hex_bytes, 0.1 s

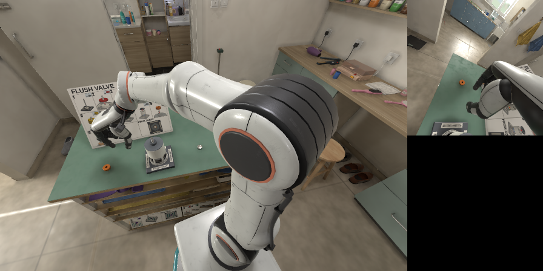R -342 496 390, -2 100 1, -100 -2 6, 24, tips 21 35 177, 21 99 178, 9 62 104, -14 58 92, -31 56 83. Camera 647, 0 75 67, 100 0 0

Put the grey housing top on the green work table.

7B870876D800800800D278008008008008008008008008008007F2810800800800
